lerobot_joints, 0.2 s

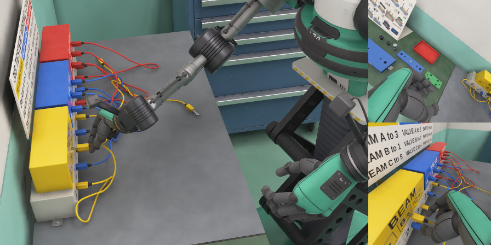R joints 50 6 -45 67 -15 -106 142, 622 -180 114, 54 -14 -83, -25 -97 1, 9, tips 15 29 125, 16 64 126, 6 43 74, -10 40 66, -22 39 60. L joints 53 112 -52 127 119 -35 63, 422 304 318, 14 -81 -57, -81 -42 40, 25, tips 15 -26 124, 21 -67 126, 4 -67 125, -12 -68 122, -27 -69 109. Torso joints 271. Base. Camera 805 795 939, -32 -71 -62, -90 43 -3
{"right_j1.pos": 50.4, "right_j2.pos": 6.4, "right_j3.pos": -44.7, "right_j4.pos": 66.7, "right_j5.pos": -15.2, "right_j6.pos": -106.4, "right_j7.pos": 142.4, "right_grip.pos": 10, "right_thumb_x.pos": 15.3, "right_thumb_y.pos": 29.4, "right_thumb_z.pos": 124.7, "right_index_x.pos": 15.6, "right_index_y.pos": 64.1, "right_index_z.pos": 125.6, "right_middle_x.pos": 6.0, "right_middle_y.pos": 43.2, "right_middle_z.pos": 74.1, "right_ring_x.pos": -9.9, "right_ring_y.pos": 40.2, "right_ring_z.pos": 65.6, "right_little_x.pos": -21.7, "right_little_y.pos": 38.9, "right_little_z.pos": 59.8, "left_j1.pos": 53.1, "left_j2.pos": 112.2, "left_j3.pos": -52.0, "left_j4.pos": 126.7, "left_j5.pos": 118.7, "left_j6.pos": -35.5, "left_j7.pos": 63.3, "left_grip.pos": 26, "left_thumb_x.pos": 15.3, "left_thumb_y.pos": -26.4, "left_thumb_z.pos": 124.3, "left_index_x.pos": 21.0, "left_index_y.pos": -66.5, "left_index_z.pos": 125.6, "left_middle_x.pos": 4.1, "left_middle_y.pos": -66.9, "left_middle_z.pos": 125.4, "left_ring_x.pos": -12.4, "left_ring_y.pos": -67.6, "left_ring_z.pos": 121.6, "left_little_x.pos": -27.4, "left_little_y.pos": -69.4, "left_little_z.pos": 109.4, "t1.pos": 271.1, "forward.pos": 0.0, "left.pos": 0.0, "turn_left.pos": 0.0}

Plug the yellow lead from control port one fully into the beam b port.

{"right_j1.pos": 50.5, "right_j2.pos": 6.4, "right_j3.pos": -44.7, "right_j4.pos": 66.6, "right_j5.pos": -15.2, "right_j6.pos": -106.4, "right_j7.pos": 142.3, "right_grip.pos": 4, "right_thumb_x.pos": 15.3, "right_thumb_y.pos": 35.4, "right_thumb_z.pos": 124.7, "right_index_x.pos": 15.6, "right_index_y.pos": 59.1, "right_index_z.pos": 125.6, "right_middle_x.pos": 5.7, "right_middle_y.pos": 43.4, "right_middle_z.pos": 73.5, "right_ring_x.pos": -10.0, "right_ring_y.pos": 40.1, "right_ring_z.pos": 65.5, "right_little_x.pos": -21.5, "right_little_y.pos": 39.0, "right_little_z.pos": 59.4, "left_j1.pos": 53.1, "left_j2.pos": 112.2, "left_j3.pos": -52.0, "left_j4.pos": 126.8, "left_j5.pos": 118.7, "left_j6.pos": -35.4, "left_j7.pos": 63.3, "left_grip.pos": 27, "left_thumb_x.pos": 15.3, "left_thumb_y.pos": -26.5, "left_thumb_z.pos": 124.4, "left_index_x.pos": 20.9, "left_index_y.pos": -66.5, "left_index_z.pos": 125.6, "left_middle_x.pos": 4.1, "left_middle_y.pos": -67.3, "left_middle_z.pos": 125.4, "left_ring_x.pos": -12.4, "left_ring_y.pos": -67.5, "left_ring_z.pos": 121.7, "left_little_x.pos": -27.3, "left_little_y.pos": -69.8, "left_little_z.pos": 109.4, "t1.pos": 271.1, "forward.pos": 0.0, "left.pos": 0.0, "turn_left.pos": 0.0}
